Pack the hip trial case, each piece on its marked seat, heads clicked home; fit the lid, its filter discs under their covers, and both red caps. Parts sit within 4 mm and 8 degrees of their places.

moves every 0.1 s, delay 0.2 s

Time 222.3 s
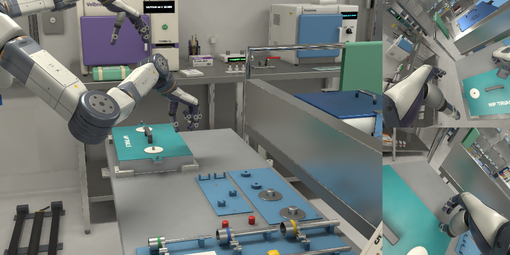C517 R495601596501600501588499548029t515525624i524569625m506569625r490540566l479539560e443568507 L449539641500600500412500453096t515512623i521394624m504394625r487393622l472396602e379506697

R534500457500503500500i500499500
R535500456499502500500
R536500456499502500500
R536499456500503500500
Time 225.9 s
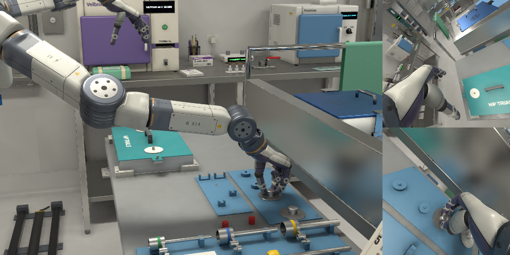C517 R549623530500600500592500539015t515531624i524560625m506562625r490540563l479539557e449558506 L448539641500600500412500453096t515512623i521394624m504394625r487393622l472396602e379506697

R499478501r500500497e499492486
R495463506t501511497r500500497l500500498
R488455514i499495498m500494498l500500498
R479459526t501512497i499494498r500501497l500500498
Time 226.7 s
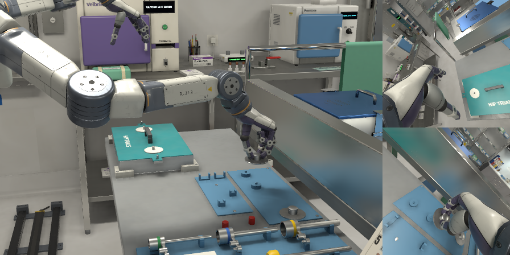C517 R539601542501600499592499539014t515531624i523559625m506562625r490541557l479541552e445554493 L448539641500600500412500453096t515512623i521394624m504394625r487393622l472396602e379506697

R464500545r500501499
R463500545
R463500545e500509510
R465500545i498493498r499501500e502510514
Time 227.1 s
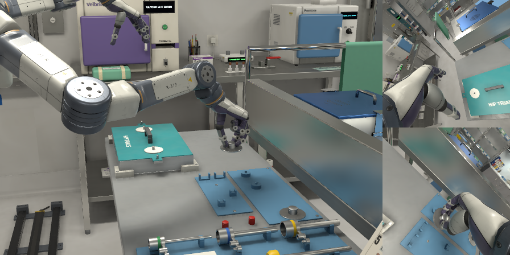C517 R524600560501600500592500539013t515532624i524559625m506561625r490542556l478542551e443557492 L448539641500600500412500453096t515512623i521394624m504394625r487393622l472396602e379506697

R465500546e502512518
R464500546
R465500544
R464500545
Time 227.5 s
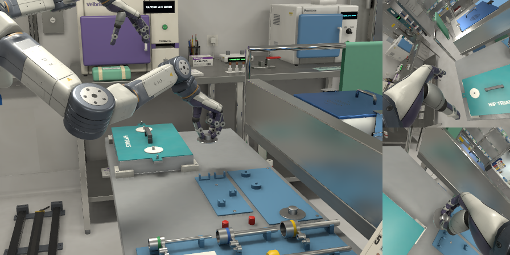C517 R508600579500600500592500539014t515532624i524559625m506561625r490542556l478542551e443562498 L448539641500600500412500453096t515512623i521394624m504394625r487393622l472396602e379506697

R463500546
R464500545
R464500546
R464500545e501510537
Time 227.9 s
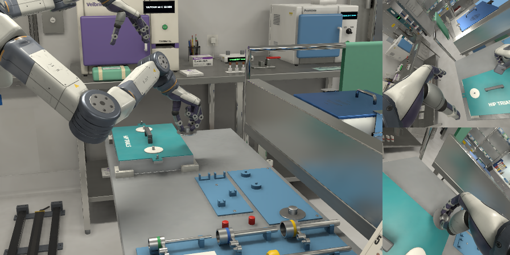C517 R493600598500600500592500539014t515532624i524559625m506561625r490542556l478542551e443568509 L448539641500600500412500453096t515512623i521394624m504394625r487393622l472396602e379506697

R463500545e499509539
R464500544e497508541
R464501545e494508543
R465502545e492507543
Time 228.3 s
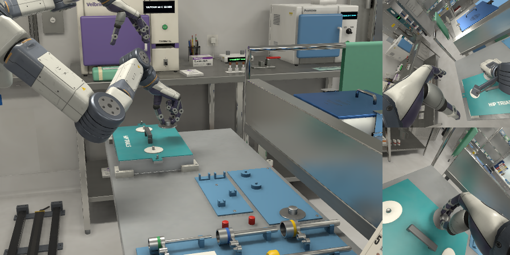C517 R477600617500600500592500539014t515532624i524559625m506561625r490542556l478542551e443573525 L448539641500600500412500453096t515512623i521394624m504394625r487393622l472396602e379506697

R465504544e490506542
R471510536
R478514527
R487513515
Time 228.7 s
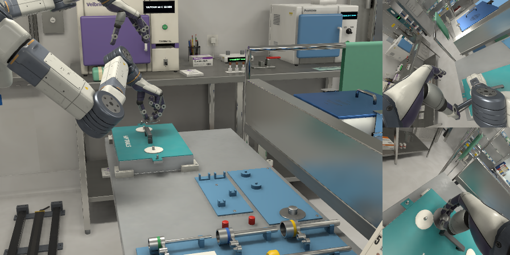C517 R462602636500600500592500539014t515532624i524559625m506561625r490542556l478542551e440576543 L448539641500600500412500453096t515512623i521394624m504394625r487393622l472396602e379506697

R496509505
hold
hold
hold
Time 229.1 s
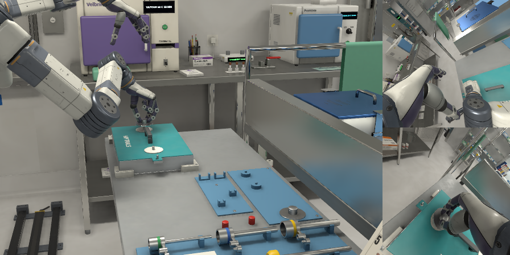C517 R458606641500600500592500539014t515532624i524559625m506561625r490542556l478542551e436578550 L448539641500600500412500453096t515512623i521394624m504394625r487393622l472396602e379506697

hold
R499501500497500499500
R498502500495500498500
R499503501496500498500
R500504501498500499500
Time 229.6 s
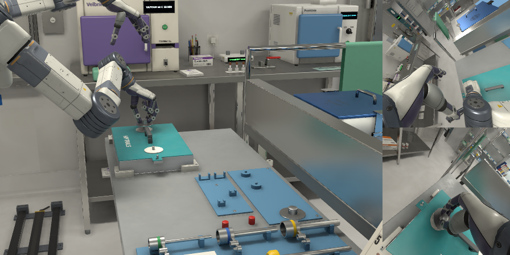C517 R458607641501600498592500539014t515532624i524559625m506561625r490542556l478542551e436578550 L448539641500600500412500453096t515512623i521394624m504394625r487393622l472396602e379506697

R500506500
R499509500
R500511500
R500512500t500515495
